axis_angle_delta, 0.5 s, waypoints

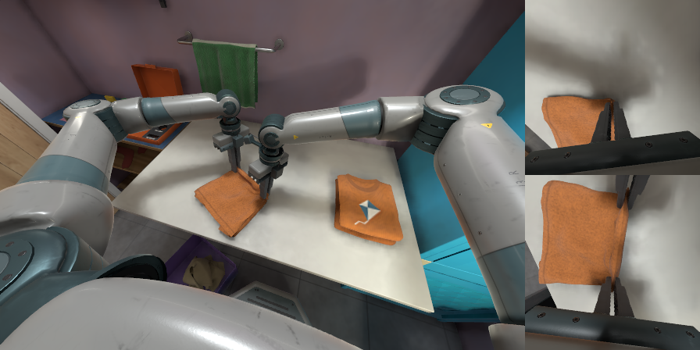R 468 126 38, -9 5 -99, 87 -48 -11, 8. L 550 275 37, -14 -4 -99, 87 -48 -10, 7. Base. Head 18 50. Camera 129 26 569, 61 20 -77, 31 -95 0

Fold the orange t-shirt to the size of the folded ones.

right position: 0.8 -0.4 -0.9; rotation: 0.62 -0.47 -0.63 0.1; gripper: 0.6
left position: 0.8 -0.4 -0.9; rotation: 0.30 -0.92 -0.25 0.1; gripper: 0.5
base: 0.0 0.0 0.0
